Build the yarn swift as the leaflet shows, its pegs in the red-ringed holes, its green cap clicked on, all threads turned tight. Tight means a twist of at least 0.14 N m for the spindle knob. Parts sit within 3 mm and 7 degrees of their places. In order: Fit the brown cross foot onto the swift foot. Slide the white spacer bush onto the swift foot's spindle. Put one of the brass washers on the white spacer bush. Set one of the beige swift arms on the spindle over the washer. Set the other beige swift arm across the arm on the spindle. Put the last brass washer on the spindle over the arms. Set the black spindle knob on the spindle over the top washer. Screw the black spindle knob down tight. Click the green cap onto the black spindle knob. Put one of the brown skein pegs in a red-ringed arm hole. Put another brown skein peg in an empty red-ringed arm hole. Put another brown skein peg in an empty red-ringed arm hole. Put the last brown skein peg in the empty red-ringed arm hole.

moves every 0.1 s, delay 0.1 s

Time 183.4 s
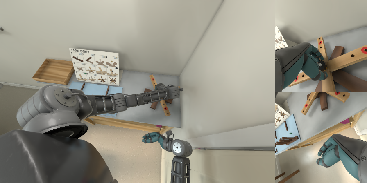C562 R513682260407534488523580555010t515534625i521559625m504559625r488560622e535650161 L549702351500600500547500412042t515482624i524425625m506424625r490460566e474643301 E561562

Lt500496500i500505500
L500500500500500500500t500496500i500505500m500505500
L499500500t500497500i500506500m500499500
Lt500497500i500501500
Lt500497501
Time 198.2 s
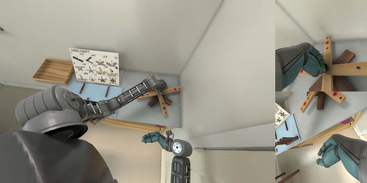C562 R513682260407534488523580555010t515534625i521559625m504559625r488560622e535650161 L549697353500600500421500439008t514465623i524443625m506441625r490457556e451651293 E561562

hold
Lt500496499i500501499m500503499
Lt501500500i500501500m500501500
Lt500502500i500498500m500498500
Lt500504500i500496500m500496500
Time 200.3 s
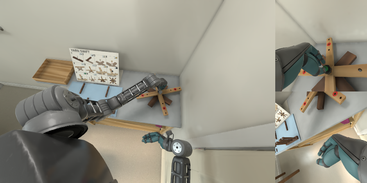C562 R513682260407534488523580555010t515534625i521559625m504559625r488560622e535650161 L549693354500600500421500439009t515465625i524442626m506440626r490460566e451651294 E561562

Lt500495500i500507499m500505500
Lt500495500m500505500
Lt500498499i499502499m500501499
L500503499t501489496i498506498m500505497r500500499
L499507498t503476489i496512495m499511494r500500497
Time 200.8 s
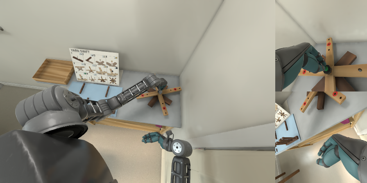C562 R513682260407534488523580555010t515534625i521559625m504559625r488560622e535650161 L549693354500600500421500439000t515459624i524449625m506447625r490460566e451651294 E561562

L499510498t504472487i496514494m499513494
L498510498t503482493i498510496m500507497r500500497
L497514498t502489496i499508497m501503499r500500497
L496517497t502495498i499505498m502500500r500500497
L496519496t501496499i498504499m501500500r500499498
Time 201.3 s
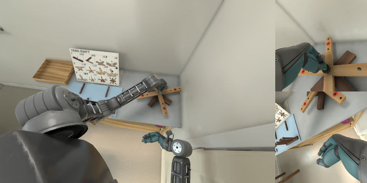C562 R513682260407534488523580555010t515534625i521559625m504559625r488560622e535650161 L549695353501600501421501439000t515456623i524451625m505450624r490460561e450651293 E561562

L496520495r500499500
Lr500499502
L496520495r500500502
hold
L496513495t500498499i499502499m500498500r500500501
L496501495t500506500i501494501m500492501r500500502
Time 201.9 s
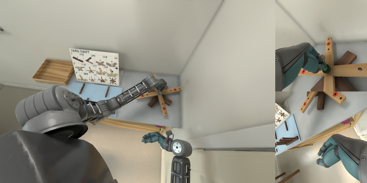C562 R513682260407534488523580555010t515534625i521559625m504559625r488560622e535650161 L549695353501600501421501439000t515456624i524450626m506450624r490459562e450652293 E561562

L492485494499501501500t500516501i501486501m500485502r500501503
L485466492t500517501i501483501m500484502r500501503
L474462491i500485500
L461474486500501500500t500506500i499492499
L451488481
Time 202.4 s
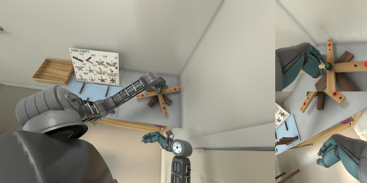C562 R513682260407534488523580555010t515534625i521559625m504559625r488560622e535650161 L542684350500600500420500440025t515473624i525434627m506432626r490460566e444652292 E561562

L448495480499502500500
L448498480
L449499480e452490473
L448500480500501501500e453486470
L449501480500502500500e453481470
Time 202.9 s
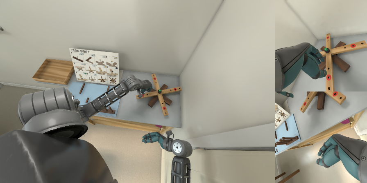C562 R513682260407534488522580555010t515534625i521559625m504559625r488560622e535650161 L512680339500600500419500442029t515475624i524431626m506431626r490460566e413647278 E561562

L448501481
L448500480499501500500
L448500480
L448501481500501501500
L448502481500502500500e458451473
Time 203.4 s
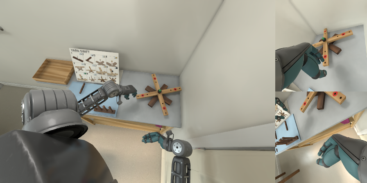C562 R513682260407534488522580555010t515534625i521559625m504559625r488560622e535650161 L485680328500600500417500444029t515475624i524431626m506431626r490460566e389631261 E561562

L448502480e461445475
L449504481499501500500e473449469
L452508481e499471447
L459511484500501500500e520491437
L469511487e525500449
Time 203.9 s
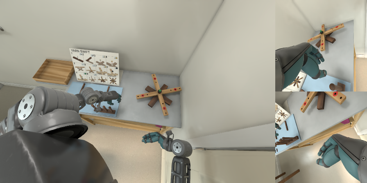C562 R513682260407534488522580555010t515534625i521559625m504559625r488560622e535650161 L458682318500600500416500446029t515475624i524431626m506431626r490460566e381611238 E561562

L480508492e518501470
L490505497e508501488
hold
L500500500
hold
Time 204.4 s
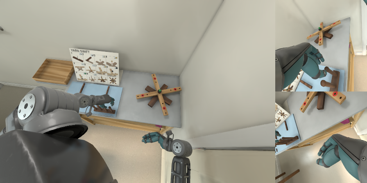C562 R513682260407534488523580555010t515534625i521559625m504559625r488560622e535650161 L451685315500600500415500447029t515475624i524431626m506431626r490460566e386611230 E561562

L500503499t500497499i500503499m500502499
L499511498t501493499i500505499m500504499r500500498
L499517497t500498500i500502500m500501500r500499500e498501504
L499520498t500496499i500502499m500502499r500500499e494500509
L499520499500500501500t500503501i500498500m500499500r500500501e493500512
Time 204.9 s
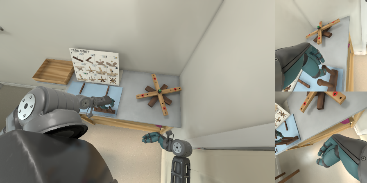C562 R513682260407534488523580555010t515534625i521559625m504559625r488560622e535650161 L450690314500600500415500447022t515471624i524435625m506433625r490460565e386612231 E561562

L500517500e493501512
L500513500m500499501r500500501e495501510
hold
L500501500
hold
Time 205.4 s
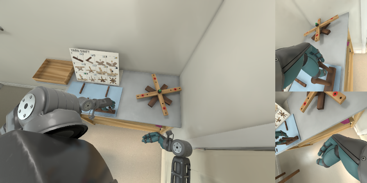C562 R513682260407534488523580555010t515534625i521559625m504559625r488560622e535650161 L450697314500600500415500447025t515473624i524433625m506433625r490460566e383612236 E561562

hold
Lt500494500i500504500m500505500
hold
Li500504500m500506500
L500501500t500495500i500504500m500506500
Lt500496500i500504500m500506500
Lt499495500i500504500m500506500
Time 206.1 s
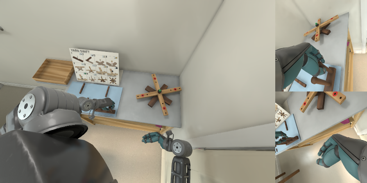C562 R513682260407534488523580555010t515534625i521559625m504559625r488560622e535650161 L450697314500600500415500447013t516467625i524438625m506440626r490460566e383612236 E561562

Lt499500499i500504500m500501499
Lt500496499i500501500m500502499
Lt501490497i499502499m500504498r500500499
L500499500t502485495i499504498m500507497r500500497
L500493500t501489496i499504498m500506497e502499496
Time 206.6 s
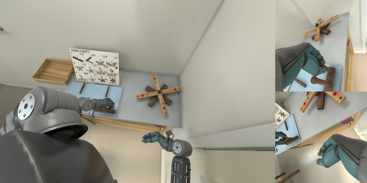C562 R513682260407534488523580555010t515534625i521559625m504559625r488560622e535650161 L450697314500600500415500447008t515464624i524440625m506443626r490460565e383612236 E561562

L500486500t501491497i499505498r500500497e505499490
L500483500r500500497e506499489
L500484500e506499490
L500490501t500490497r500500497e503500495
Le501501498
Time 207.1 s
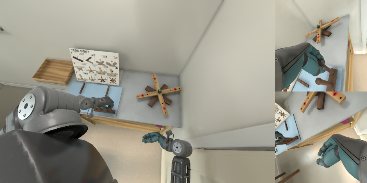C562 R513682260407534488523580555010t515534625i521559625m504559625r488560622e535650161 L450690314499600500415500447007t516464624i524440625m507443625r490460561e385611231 E561562

Lr500499497
hold
L502500500r500499498
L513498501t501489497r500499499e498504508
L527496503i499506498e495509518
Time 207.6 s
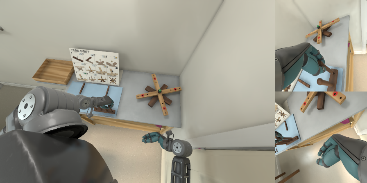C562 R513682260407534488523580555010t515534625i521559625m504559625r488560622e535650161 L450690315499600500415500447007t516464624i524440625m507443625r490459557e386612231 E561562

L542494506r500499499e501521523
L551493507500500499500t501488496m499506497e508530527
L556492507e512535531
L556492506e512534540
L556491506t501491497i499505498m500504498e513532549
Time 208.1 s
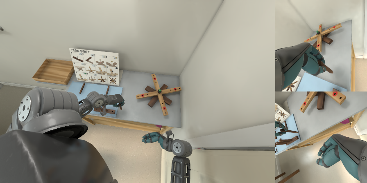C562 R513682260407534488523580555010t515534625i521559625m504559625r488560622e535650161 L472687317500600500416500446006t516463624i524440625m506444625r490457556e388624244 E561562

L556492507e517530553
L555492507500500499500e525530550
L556492507m500504499e536531540
L555492509
L556492511
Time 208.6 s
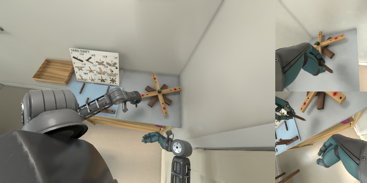C562 R513682260407534488523580555010t515534625i521559625m504559625r488560622e535650161 L505682322501600500416501446006t516463624i524440625m506444625r490457556e405644272 E561562

L555493514501500499500
L553494518
L551495523
L550495526t500490497i498507498m500505498
L550495528t500489496
